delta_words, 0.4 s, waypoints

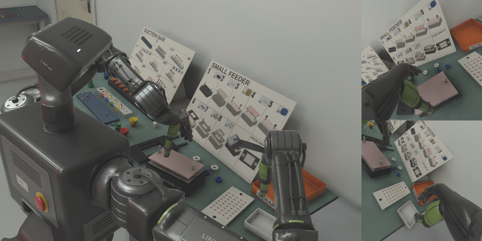R 243 598 717, 0 100 1, 29 -1 96, 35, tips 15 22 124, 24 71 125, 6 71 126, -10 40 66, -21 39 60. L 22 624 925, 6 100 -2, -61 2 -79, 96, tips 15 9 124, 21 -102 125, 4 -102 125, -12 -103 121, -28 -102 104. Base. Camera 1563, 2 50 87, 100 -5 0

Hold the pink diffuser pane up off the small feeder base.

R right 0 open 1t500500500i500500500m500501500r500500499l500500499 L left 2 down 63 away 1 ccw 1 open 1t500500500i500499500m500500500r500500500l500500500 B500500500
